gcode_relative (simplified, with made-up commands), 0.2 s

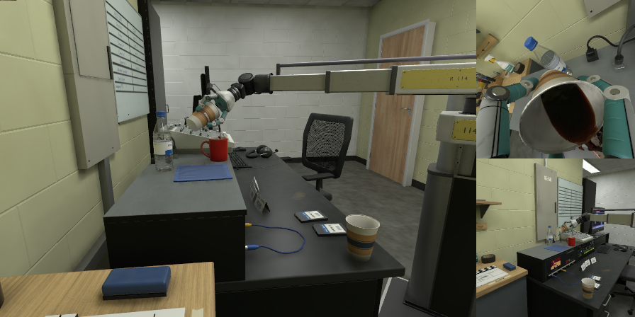R 501 -849 188, 82 -27 -51, -56 -16 -81, 67, tips 0 -38 147, 39 23 146, -34 20 147. Camera 1225 -90 270, -76 -61 -23, -63 78 -1

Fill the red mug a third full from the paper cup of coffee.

G91 G1 X-0.3 Y0.6 Z3.5 A-0.1 B-0.9 C0.0 S51.6
